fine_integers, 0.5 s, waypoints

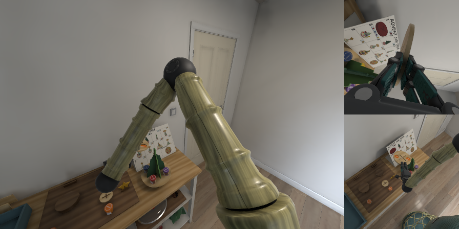R 716 -82 366, 85 -48 -21, 5 -31 95, 8. Camera 131 -44 827, 81 -43 -40, -47 -88 0
71551,-8197,36623,17257,7356,9233,842

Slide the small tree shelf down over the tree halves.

66778,-17949,35417,17694,7120,9372,0
